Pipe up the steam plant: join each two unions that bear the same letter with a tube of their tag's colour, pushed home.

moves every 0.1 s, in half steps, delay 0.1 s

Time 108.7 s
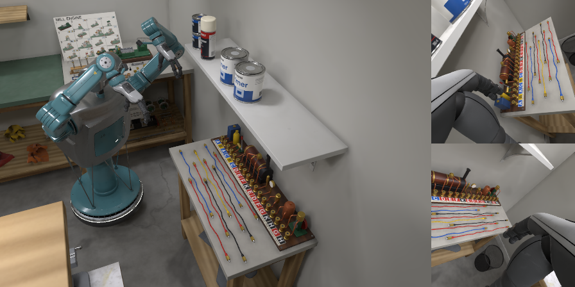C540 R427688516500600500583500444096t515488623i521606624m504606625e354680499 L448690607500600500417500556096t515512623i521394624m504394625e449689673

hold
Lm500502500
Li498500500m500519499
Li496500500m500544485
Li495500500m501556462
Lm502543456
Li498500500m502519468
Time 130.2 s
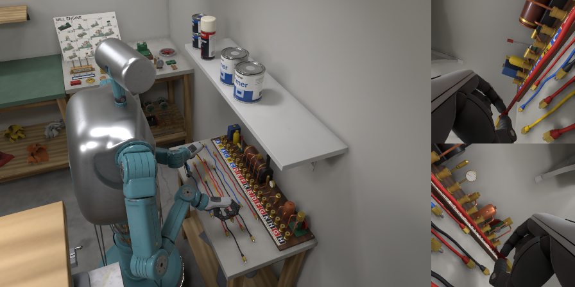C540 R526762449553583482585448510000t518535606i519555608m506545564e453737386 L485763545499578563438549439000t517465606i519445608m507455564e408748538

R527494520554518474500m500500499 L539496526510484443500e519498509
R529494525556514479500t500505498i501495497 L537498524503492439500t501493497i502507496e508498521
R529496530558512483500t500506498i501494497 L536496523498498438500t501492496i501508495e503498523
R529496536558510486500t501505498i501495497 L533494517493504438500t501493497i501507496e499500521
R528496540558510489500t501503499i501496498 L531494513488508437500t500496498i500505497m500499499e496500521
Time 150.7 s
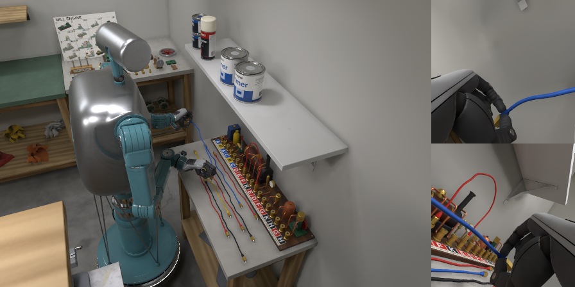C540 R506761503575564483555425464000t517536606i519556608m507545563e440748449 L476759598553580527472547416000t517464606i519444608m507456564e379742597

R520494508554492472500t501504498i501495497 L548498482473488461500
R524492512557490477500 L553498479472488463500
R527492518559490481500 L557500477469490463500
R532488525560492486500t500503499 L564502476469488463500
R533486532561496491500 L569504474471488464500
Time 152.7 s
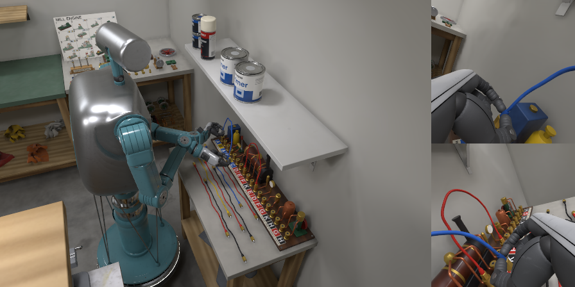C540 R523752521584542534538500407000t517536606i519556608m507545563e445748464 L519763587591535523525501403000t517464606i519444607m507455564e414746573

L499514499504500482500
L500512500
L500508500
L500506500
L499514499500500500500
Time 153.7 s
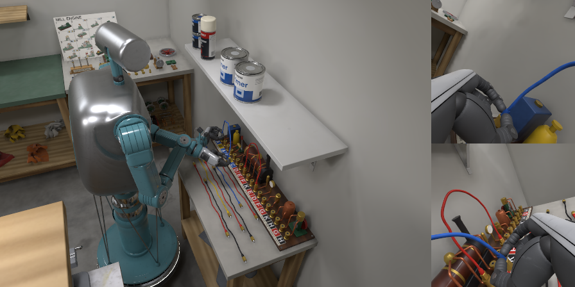C540 R522752521584542534538499407000t517536606i519556608m507545563e445748464 L519767587594524524525501403000t519464606i519443607m507455563e414745572

L497518497
L499504499t499492496
L500496500
L500492500
hold
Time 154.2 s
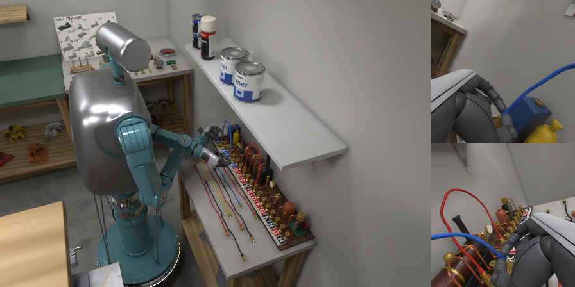C540 R523753521584543534538499407000t517536606i519556608m507545563e445748464 L519767587593527524525500403000t518463606i519444608m507455563e414746572

L500494500
Lt501492495i501508495
hold
Lt502493496
L499498499t501497498i501503498
L499502499t500501500i501500500
Li500499500
Lt500502500i500498500
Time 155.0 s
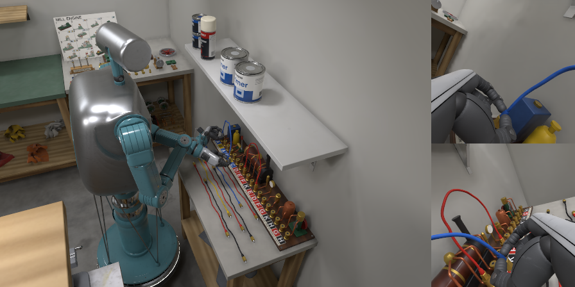C540 R523752521584542534538499407000t517536606i519556608m507545563e445748464 L519767587593526524525500403001t517465607i519443608m507455563e414746572

Lt500502500i499497500
Rt502503499 Lt500503500i500497500
R499500501501500499500 L484500499t500502500m500500501
R496500507501502496500 L460496498i500498500m500501505e465508514
R486500523503498491500 L432494508499504499500m500502507
R479500543505490489500 L412496524497508500500m500502508
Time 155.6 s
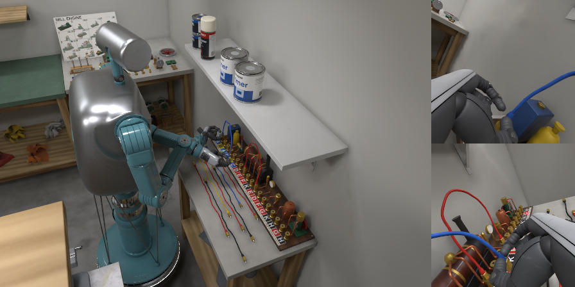C540 R522752522585540534537499407000t518535606i519555608m507545563e445748465 L513766586594526524524500403005t517467606i519439608m507456566e406747575

R471504574508478488500 L406488546494512503500i499500499m500500506
R469508603512466487500e508498521 L411474568492512509500m500499504e395488579
R482516621514458488500e522494526 L426462581493514513500e409474593
R499522626515456493500t500504498e541490533 L441458585496516516500m500500502e425462600
R516528620514466497500t500505498i501495497e566482546 L454458583500520514500
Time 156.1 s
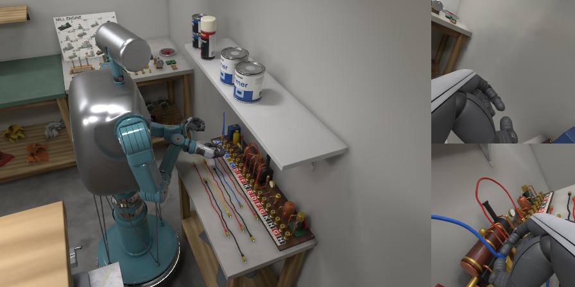C540 R516754547576527559560503420000t518535606i519555608m507545563e448747472 L491760602593534511513496401005t517467606i518439607m507456573e380743597

R534532607510478501500t500506497i501494496e581468563 L463462580503522511500
R545530581503496503500t501507497i501493496e569460576 L471470569504522507500
R545524554499512504500t501508496i501492495e545458581 L477480553506518506500
R530514526499514504500e521470559 L487488531504510504500
R513504510 L496494513501504501500
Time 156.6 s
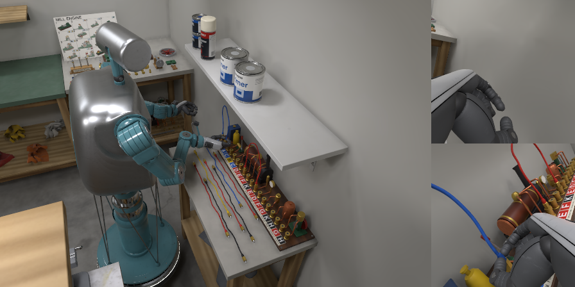C540 R525761570572523565566507425000t518536606i519555608m507545563e463738490 L482753619590542496495500400005t517467606i518439607m507457574e369728617

Rt500506498i501493496m500500499
Rt500503499i501496497 L500502500
hold
Rm500500501
Ri501496498
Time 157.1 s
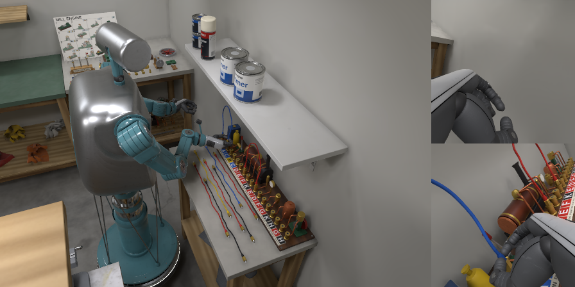C540 R526762570573524564564507424000t518536606i519556608m507545562e463737490 L482753619590543495494500400005t517467606i518439607m507457574e369727618

hold
hold
R501504499488500492500e510494504
R503508497480500486500e517488511
R504510498484500488500e516488509
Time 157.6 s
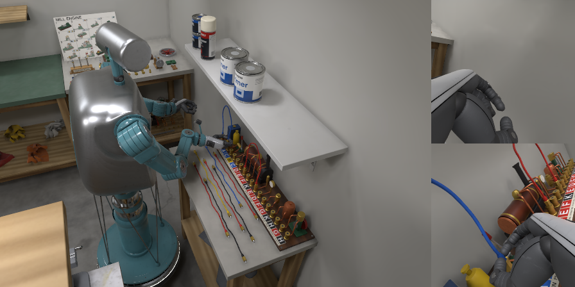C540 R526762570574525563565501424000t518536606i519556608m507545563e464736491 L482753619590543495495500400005t517467606i518439607m507457574e369727618

R500510500e510492507
R500510500e507494504
R500510500e504496504
R500508500e506496503
R500508500e506494503
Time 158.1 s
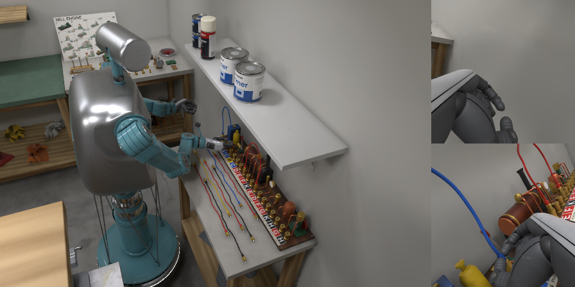C540 R526765569575525562565495424000t518536606i519556608m507545563e466735493 L482753619590543495495500400005t517467606i518439607m507457574e369727618

R499516499e503494506
R499524499t500504499i501495497e499496510 L500500500
R497532497t499505498i501494497e495496511
R497538497t499506497i501493496m500500499e493496513
R497530497t499507496
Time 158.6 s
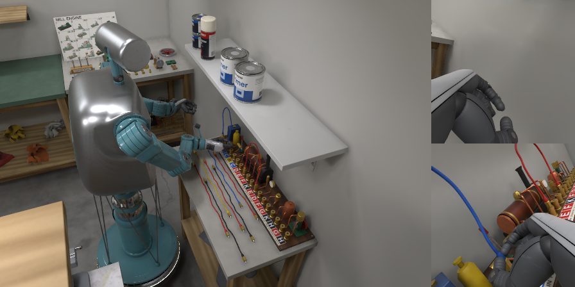C540 R526767570575523562565495424000t520536606i520556607m507545563e467733495 L482752619590542495495500400005t517467606i518439607m507457574e369727618

R496526496t499508496i501492496
R497514497
R500502497e510500493
R501496499
R501492499
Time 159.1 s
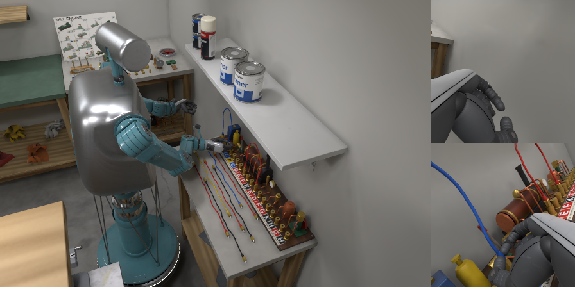C540 R526767570574525562565495424000t520537606i520556607m507545563e469733494 L482753619590543495495500400005t517467606i518439607m507457574e369727618

Rt499506497i500493497
Ri500494497
R500496500i500493496
Rt501508496
Rt501507497i501494497 Lt501503500i500497500
R500500500t501502499i501498499
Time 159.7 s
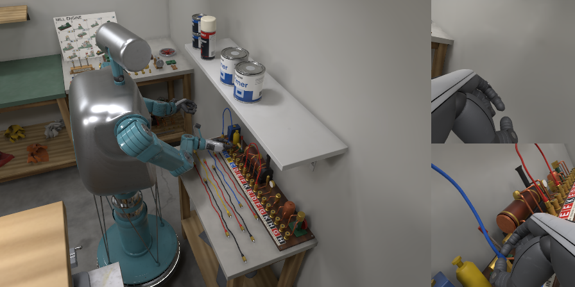C540 R526767569575525562565495424000t518536606i519555608m507545563e469733494 L482752619590543495495500400006t517468606i518438607m507457574e369727618

R500502500t500499500i500501500 Lt500503500
Rt500498500
R500502500t500498500i500502500
Rt500498500i500503500
R497502497t500498500 L499502499501500499500
R487498485i500502500m500500501 L488506489508500494500
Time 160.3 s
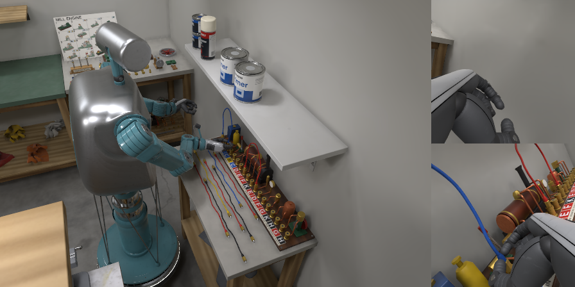C540 R526767569575525562565495424004t518533606i519559608m507545563e469733494 L482752619591542495495500400010t517471606i518436607m507457574e369727618

R475494465499500501500t500501500i499502500m500499505 L477512478517500491500
R466494437490496505500t500501500m500498507 L468518464531500493500
R464496413480494509500m500498508e528524395 L463520454540500499500
R466500393469488512500m499500506 L460520449547498511500
R469500385459484514500m499501505e519512366 L462518447550496523500
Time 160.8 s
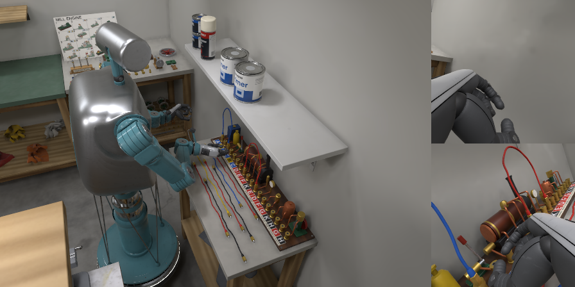C540 R517766551570538561569489428004t518533606i518561608m507543571e474739471 L473757610591541507495529404010t517471606i518436607m507457574e363732608

R470500383458482512500m500500502e505504370 L466516451549494533500
R472500390459482511500m500500502e494498379 L471516458545492543500
R473500400459482511500e494486393 L478514465541494547500
R473500409458482510500e505476408 L482514469535494550500
R471500417458480510500e508472419 L485514475531496554500
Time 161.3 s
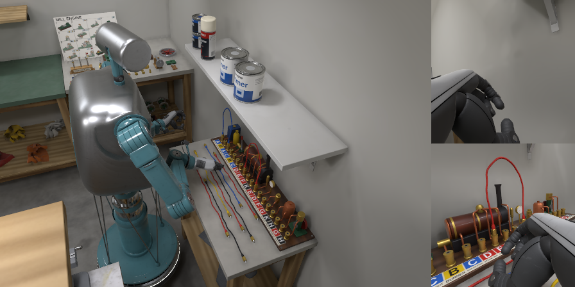C540 R509767523554567551582474449004t518533606i518561608m506543574e474736440 L465762601569564533481560422010t517471606i518436607m507457574e363737599

R472502424458480510500e495476427 L487514479528498557500
R476502433454478511500e497474439 L488514483524502559500
R476502441451478511500e506472453 L491514486520504557500
R477504451449476513500e498482465 L494516492516508559500
R481506460447474516500e482494472 L496516496512510561500
